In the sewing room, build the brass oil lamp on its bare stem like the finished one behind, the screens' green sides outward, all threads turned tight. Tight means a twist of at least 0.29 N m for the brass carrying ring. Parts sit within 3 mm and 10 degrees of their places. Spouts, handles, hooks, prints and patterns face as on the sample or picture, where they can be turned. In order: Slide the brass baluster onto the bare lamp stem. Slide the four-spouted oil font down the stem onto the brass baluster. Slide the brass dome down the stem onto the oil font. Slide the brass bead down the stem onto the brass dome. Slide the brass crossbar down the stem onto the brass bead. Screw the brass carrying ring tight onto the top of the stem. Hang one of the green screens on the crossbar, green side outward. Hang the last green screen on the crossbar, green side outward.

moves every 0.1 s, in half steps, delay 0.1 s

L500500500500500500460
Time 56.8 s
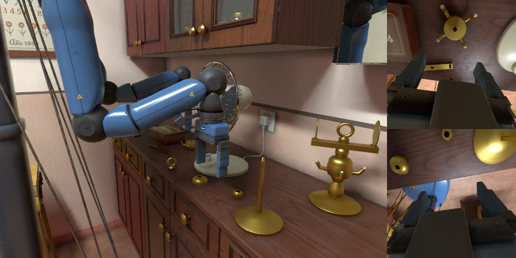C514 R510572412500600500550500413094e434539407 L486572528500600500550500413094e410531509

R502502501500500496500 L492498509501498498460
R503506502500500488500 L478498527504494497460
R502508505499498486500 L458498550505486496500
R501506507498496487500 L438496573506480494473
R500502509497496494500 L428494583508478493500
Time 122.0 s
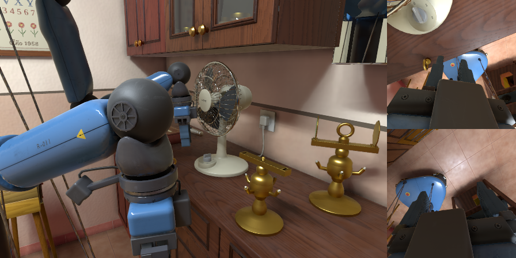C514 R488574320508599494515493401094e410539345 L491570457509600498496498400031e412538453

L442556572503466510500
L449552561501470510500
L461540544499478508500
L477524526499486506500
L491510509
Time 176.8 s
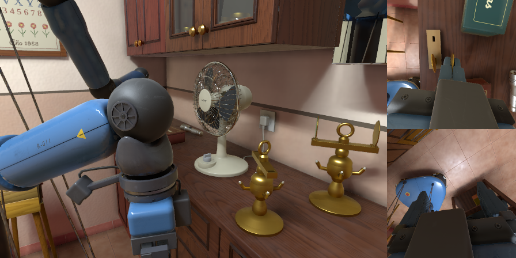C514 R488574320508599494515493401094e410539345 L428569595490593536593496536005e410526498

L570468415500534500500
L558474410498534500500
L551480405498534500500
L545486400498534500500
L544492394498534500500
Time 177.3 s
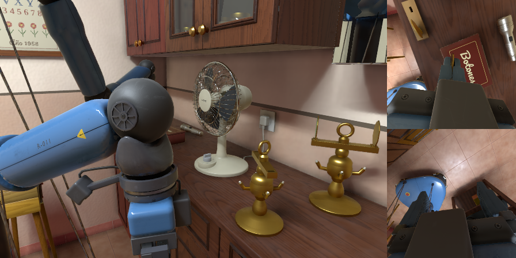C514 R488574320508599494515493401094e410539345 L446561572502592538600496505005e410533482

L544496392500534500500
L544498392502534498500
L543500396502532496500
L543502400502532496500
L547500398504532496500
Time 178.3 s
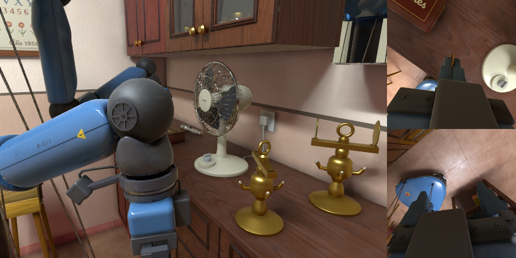C514 R488574320508599494515493401094e410539345 L472558514530589536584494446005e395539452

L551484397502528500500
L554480395502528502500
L551482397502528504500
L549482399501528508500
L551482397501526510500
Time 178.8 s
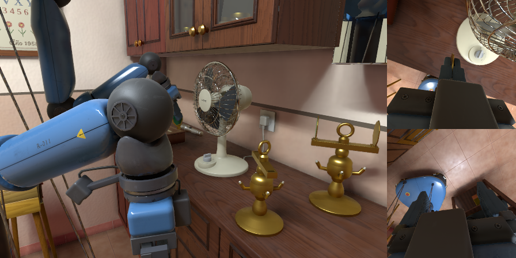C514 R488574320508599494515493401094e410539345 L485553486538588529566496425005e395539452

L556480395499524512500
L558482396499524512500
L560484396501524512500
L561486398501522512500
L561486402499520510500
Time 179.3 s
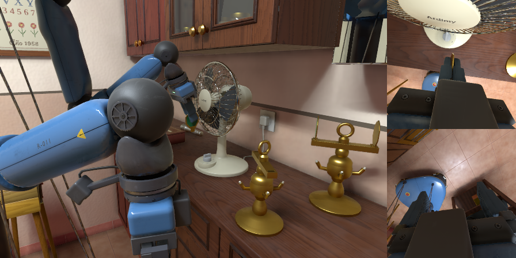C514 R488574320508599494515493401094e410539345 L500548458534591522546503412005e413538451

L563488402499520508500
L563488400500520504500
L561490404498520502500
L560492406498518502500
L561494404498518502500
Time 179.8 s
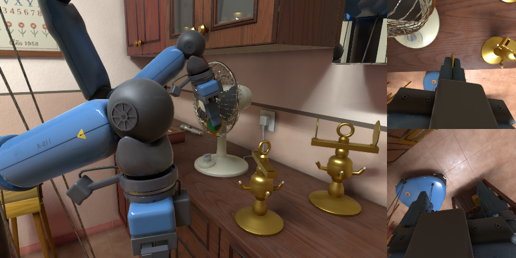C514 R488574320508599494515493401094e410539345 L515545433532593516530506405005e432531441

L559494398498520502500
L556494393496520502500
L552494391494518499500
L548496395494518497500
L543496400494516497500
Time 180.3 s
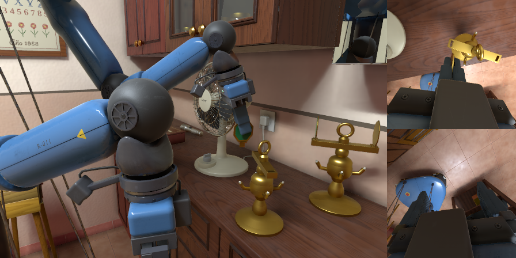C514 R488574320508599494515493401094e410539345 L531544406532594509513505401005e447519429

L535496417494512497500
L527496435494512497500
L516500464
L505500487498502500500
L502500500498500500500
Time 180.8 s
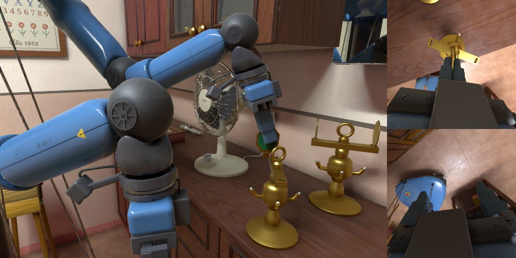C514 R488574320508599494515493401094e410539345 L541543383534594501501501400005e454510420

hold
L499498506
L499490508
L499482510
L499466508
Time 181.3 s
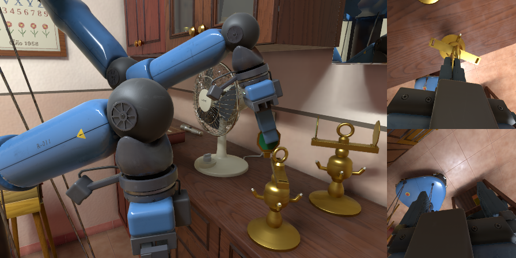C514 R488574320508599494515493401094e410539345 L541543383534594500500500400005e454510420

L500452502500502500500
L502450486500512500500
L504458466500520500500
L505482452500526500500
L506510448500526500500
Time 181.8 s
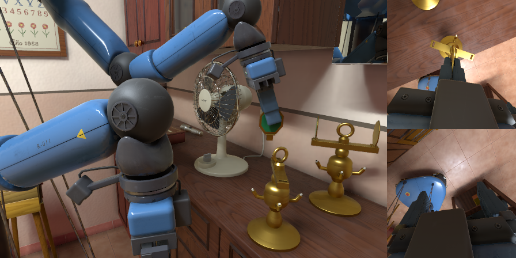C514 R488574320508599494515493401094e410539345 L541532382534594498495500400005e457506418

L504534462500516500500
L503544476498506500500
L501544488
L501532494
L500516496
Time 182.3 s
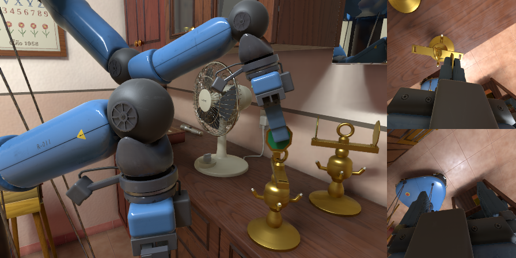C514 R488574319508599494515493401094e410539345 L543540372533594493480500402005e457505416

L500504498
hold
hold
L499504492
L500508482498500502500
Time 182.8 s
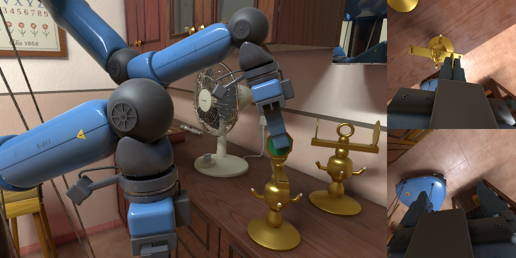C514 R488574320508599494515493401094e410539345 L543542371533594493480500402005e457505416

L503512472494500501500
L503514468494500501500
L500516478
L501514490498500500500
L500512496
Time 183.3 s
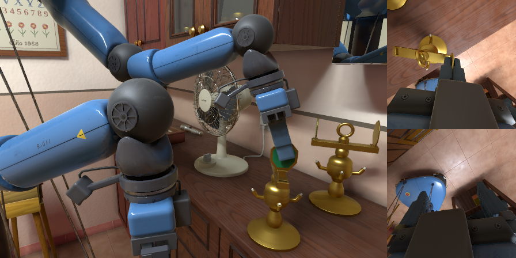C514 R488574319508599494515493401094e410539345 L543546365532594490480496402005e458502413

L500512500
L500508500
L498508502
hold
L498502500
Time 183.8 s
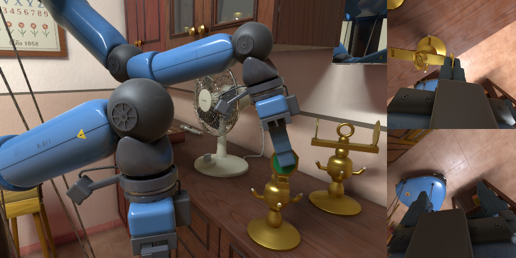C514 R488574320508599494515493401094e410539345 L544549365532594489480496402005e457503414

hold
hold
L498500502
L498504500
L498508500
L498508500
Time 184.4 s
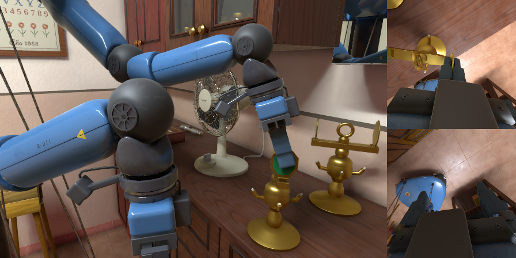C514 R488574320508599494515493401094e410539345 L544549365532594489480496402005e457503414

L498506500
L498504502
L498504502
hold
hold
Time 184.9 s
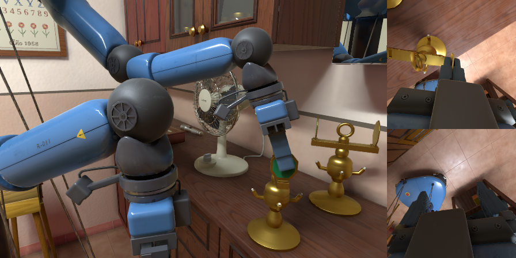C514 R488574320508599494515493401094e410539345 L544551365533594489480496402005e457503414

L498504500500500502519
hold
hold
hold
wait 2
L498488502
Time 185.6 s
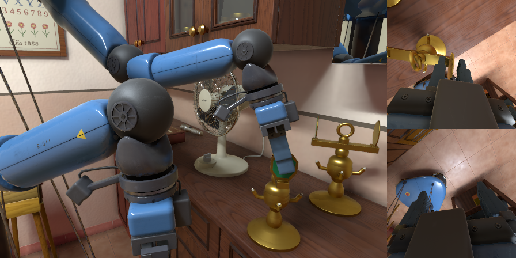C514 R488574320508599494515493401094e410539345 L543552365532594489480495402024e457503414

L494472503
L489458507
L482446514500498500500
L474446533498490500500
L461456562496478500500
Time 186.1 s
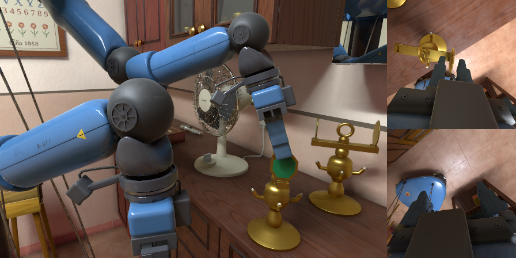C514 R488574320508599494515493401094e410539345 L541543366532594489481495402024e456505414

L451470581494472499505
L448480589494472497500
L444486591494470497500
L437490596492468495500
L438494594492470495500
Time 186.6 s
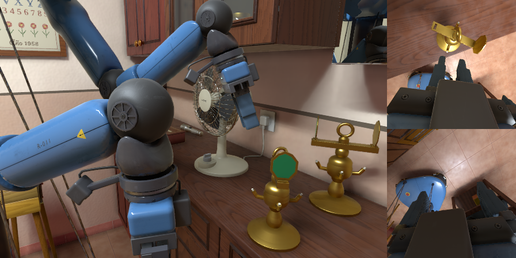C514 R488574320508599494515493401094e410539345 L528535387536593492504490401024e446519425

L440498588492474495500
L442502586493474493500
L444504589495472493500
L446504591495472493500
L446506593495474491500
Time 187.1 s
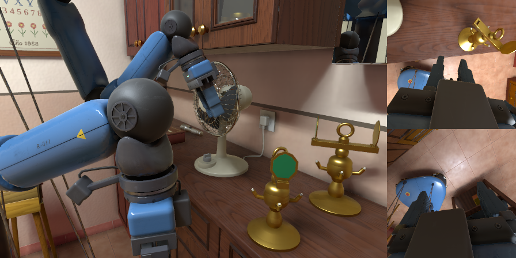C514 R488574320508599494515493401094e410539345 L512534411544590496528481406029e429532438

L445506597495472491500
L445506601495470491500
L447506603495470493500
L449508601496470496500
L451510599498468498500
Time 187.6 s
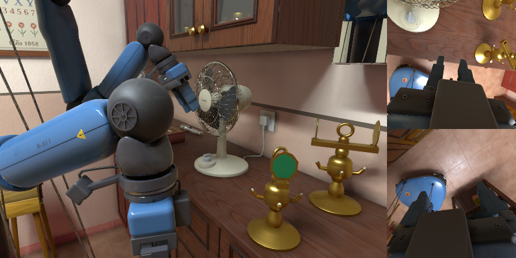C514 R488574320508599494515493401094e410539345 L497535438551586503550473418029e409538449

L451510601498466498500
L451512603498466502500
L451514599498468504500
L451518597499466506500
L449520599499464510500
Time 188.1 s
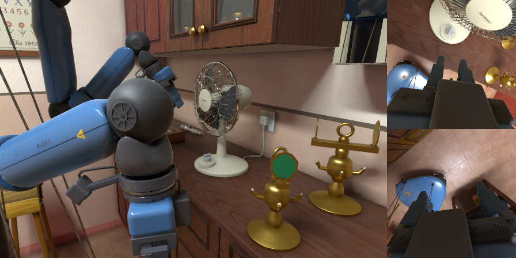C514 R488574320508599494515493401094e410539345 L483538465548586515572471437029e394539452

L447522603497464512500
L445524603495464512500
L445524599497464514500
L446524595497466514500
L447526597497466512500
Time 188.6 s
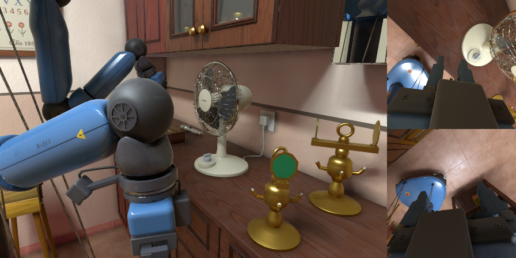C514 R488574320508599494515493401094e410539345 L470544490535591525590476463029e392539451

L445528601497464514500
L445528601495466513500
L449526599497468512500
L449526597499468510500
L449528597499468510500
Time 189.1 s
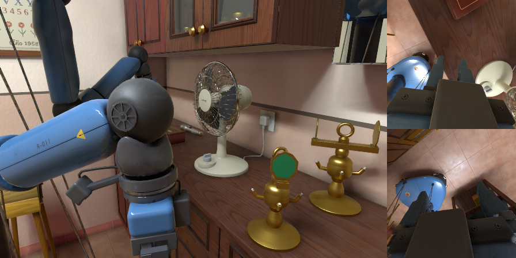C514 R488574320508599494515493401094e410539345 L454551518514595528599487496029e398539455

L451530595499470508500
L456528592499472508500
L458528590501474508500
L458528594501474506500
L458530594501472506500
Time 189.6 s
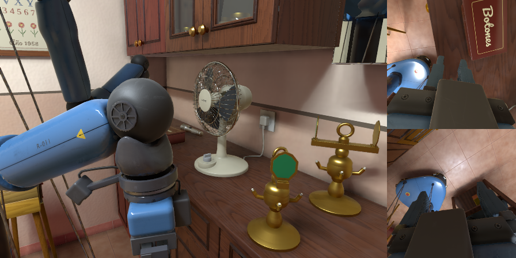C514 R488574320508599494515493401094e410539345 L442558541500596528597494521029e404538466

L460530592501474506500
L460530592504474504500
L457532598504472504500
L455534600503470506500
L453530596503472506500
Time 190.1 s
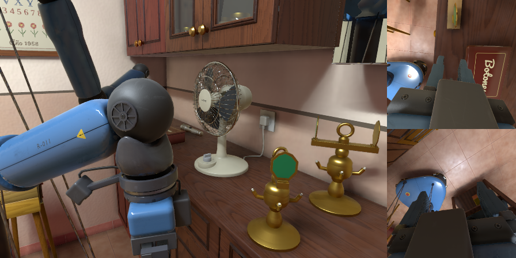C514 R488574320508599494515493401094e410539345 L430567566488595528589498545029e407534481

L459526580504476504500
L467520563504480502500
L480510540504488500500
L492502517502496500500
hold
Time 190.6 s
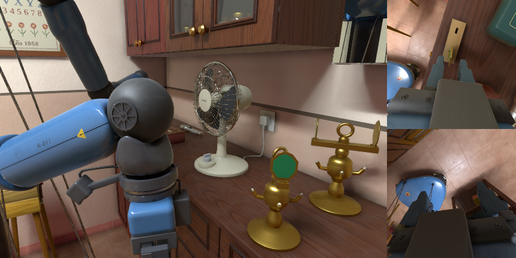C514 R488574320508599494515493401094e410539345 L420574587478594526577500564029e409527496

hold
hold
hold
hold
L500500502
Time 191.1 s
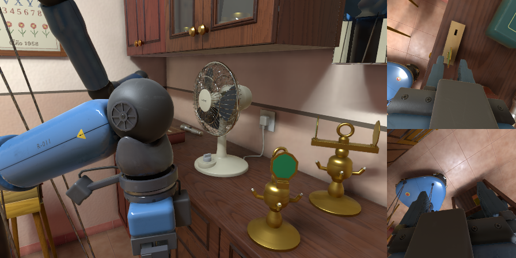C514 R488574320508599494515493401094e410539345 L419575588478594526576500565029e409527497

hold
hold
hold
L500502498
L500506496
L498518498500498500500
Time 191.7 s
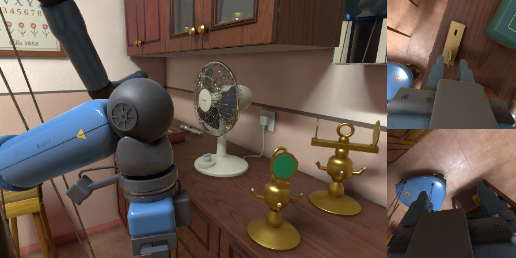C514 R488574320508599494515493401094e410539345 L419575588478594526576500565029e409527497

L496532500
L494540503
L493542507
L493534507
L495528506
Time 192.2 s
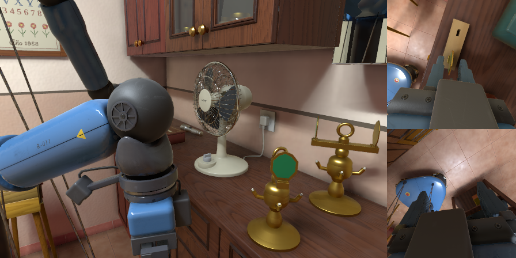C514 R488574320508599494515493401094e410539345 L418584589478594526576500566029e409527497

L498518504
L498510502
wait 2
L500500498500500500470
hold
L500500500
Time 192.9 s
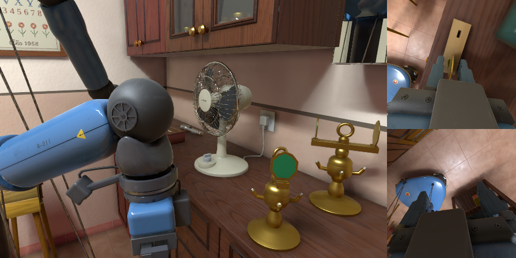C514 R488574320508599494515493401094e410539345 L417588590478594526576500566029e408526498

hold
hold
hold
hold
hold
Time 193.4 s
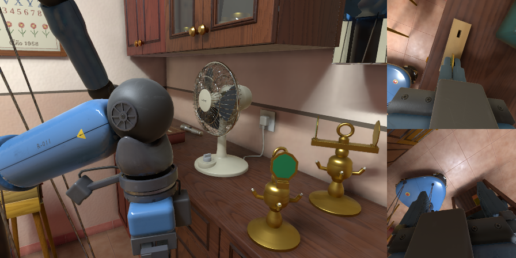C514 R488574320508599494515493401094e410539345 L417588590478594526576500566006e409526498

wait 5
L500498498
hold
hold
hold
L500492500
L500482500
L500472500
L503464494500502500500
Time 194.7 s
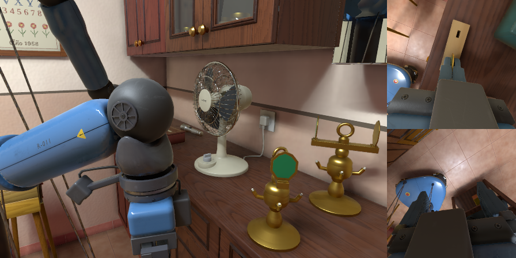C514 R488574320508599494515493401094e410539345 L417586589478594526576500565005e408526497

L514460479498508500500
L527460459496516502500
L541468434496524502500
L551480417496530500500
L554484411494534499500
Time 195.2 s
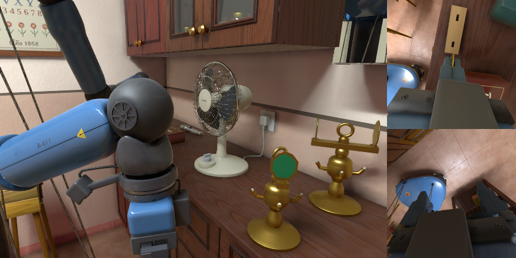C514 R488574320508599494515493401094e410539345 L424576578481594527584501554005e409530490

L554484409494534499500
L554486411496532500500
L552486413498532500500
L554486409498532500500
L556486406498534500500
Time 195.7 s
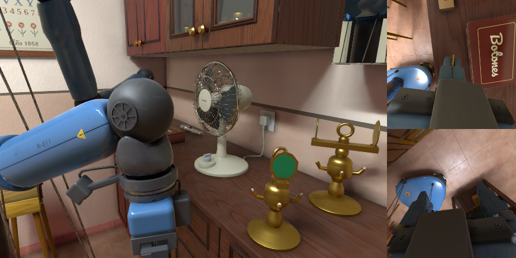C514 R488574320508599494515493401094e410539345 L439572554490595529597502525005e407536472

L559486404500536500500
L561486404500536498500
L563488404500536498500
L562488406500536498500
L560490408502536496500
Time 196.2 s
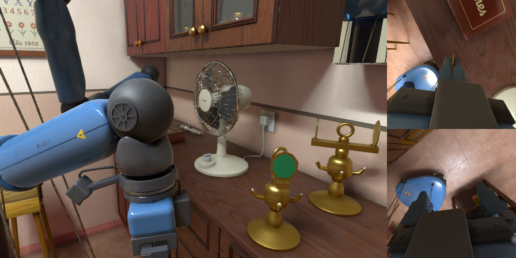C514 R488574320508599494515493401094e410539345 L454568530500595531600502495005e401539458

L558490410502534496500
L558490408500534498500
L561488404500538498500
L563488402500538498500
L561488400500538498500
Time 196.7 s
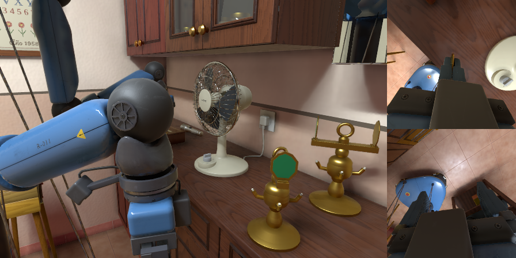C514 R488574320508599494515493401094e410539345 L472564502513594531591501459005e397539453

L559488404500536498500
L558486408498536500500
L560484406498536500500
L563484402500536500500
L565484400500536502500
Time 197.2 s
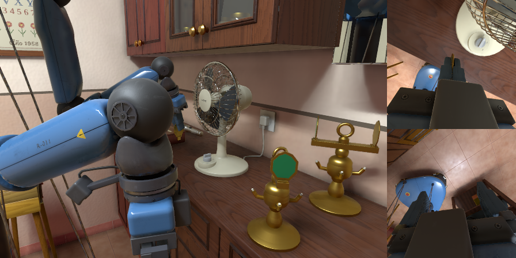C514 R488574320508599494515493401094e410539345 L487561476523594525572501431005e401539453

L567482399498536502500
L569480401498538502500
L569480403498536502500
L566480411500534500500
L563482418500530500500
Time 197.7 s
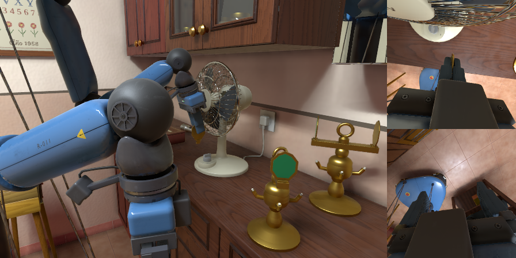C514 R488574320508599494515493401094e410539345 L506556449528595516545502411005e417537450

L563482418498530500500
L567480419498532500500
L569478417500532500500
L571478417500532500500
L571478417498534498500
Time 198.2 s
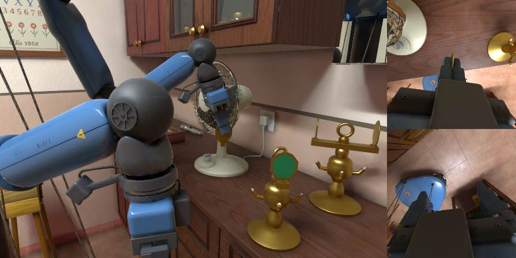C514 R488574320508599494515493401094e410539345 L522551429530595508520502402005e434530442

L569478421498534498500
L567476423498532498500
L564476424496530498500
L553478435498526496500
L540482450498520496500
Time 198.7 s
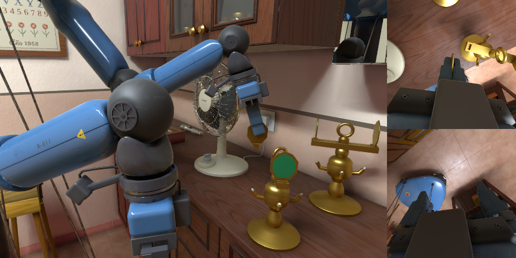C514 R488574320508599494515493401094e410539345 L542545405532595496486501401005e451518433

L521490474498512498500
hold
L500498502
hold
L500500500
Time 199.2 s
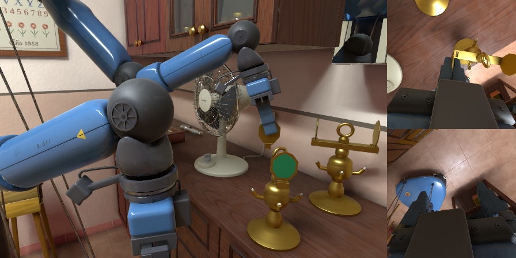C514 R488574320508599494515493401094e410539345 L546543400533594493479500402005e456513430

L505502492
L512504485
L516508480500498500500
L516512480
L512510485498500500500
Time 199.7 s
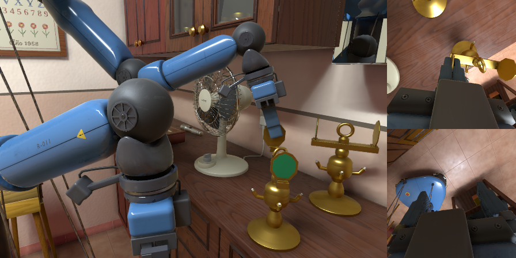C514 R488574320508599494515493401094e410539345 L549545397533594494480500402005e457511429

L505510494
L500512500
L498512500
L498510500
L498508500
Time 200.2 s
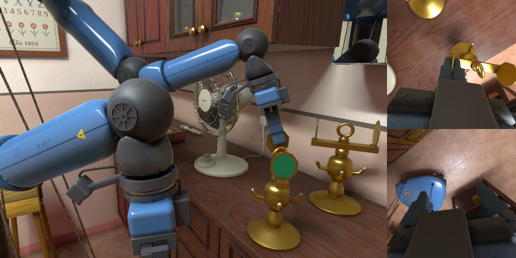C514 R488574320508599494515493401094e410539345 L550548395533594493480499402005e458510428

hold
L500500500
hold
hold
L500502500
L500504500
